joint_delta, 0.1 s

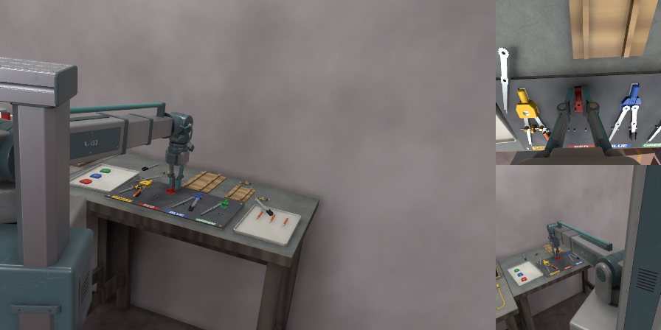R joints 29 85 108 108 0 -85 -3, 644 -324 32, 1 0 -100, -43 -90 0, 10. Torso joints 606. Base. Camera -797 -334 607, 94 -16 -31, -12 -98 13

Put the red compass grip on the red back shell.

R500497500500500503500498 B500500500
